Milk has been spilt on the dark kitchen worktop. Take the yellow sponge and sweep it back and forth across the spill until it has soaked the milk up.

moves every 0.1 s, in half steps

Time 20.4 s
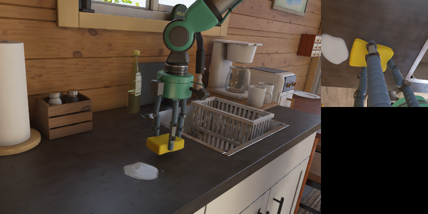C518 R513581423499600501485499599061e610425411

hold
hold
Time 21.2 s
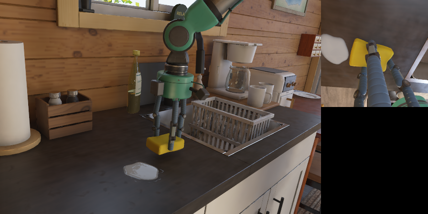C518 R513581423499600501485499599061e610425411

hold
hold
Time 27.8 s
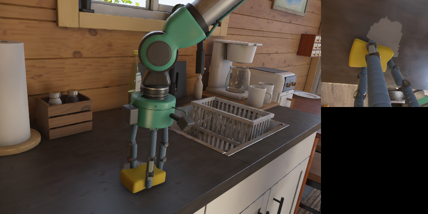C518 R501589390499600501485499599061e599434394

R574502570
R578500575
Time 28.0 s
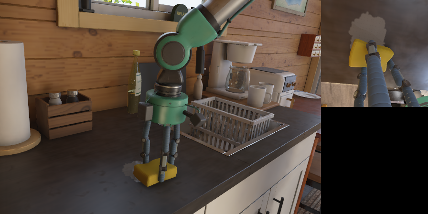C518 R509589398498600500485500599061e604431398

R575500574
R568500566
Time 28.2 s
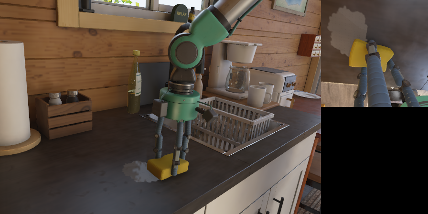C518 R517589406498600500485500599061e609427402

R558502557
R544502541
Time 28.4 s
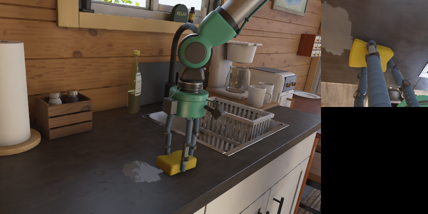C518 R523589411498600500485500599061e612424405

R527500526
R511502511
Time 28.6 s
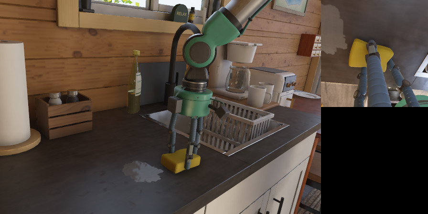C518 R525589413498600500485500599061e614423406

R504502505
hold
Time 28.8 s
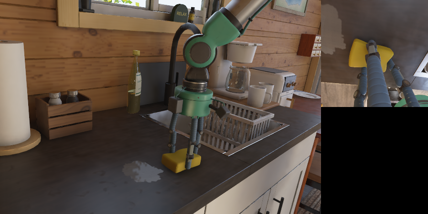C518 R525589413499600500485500599061e614423406

R500500500
R499500498502502499528
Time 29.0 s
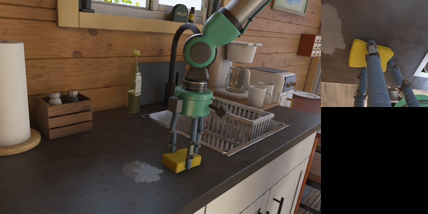C518 R525589413499600500485499599061e614423407

hold
hold
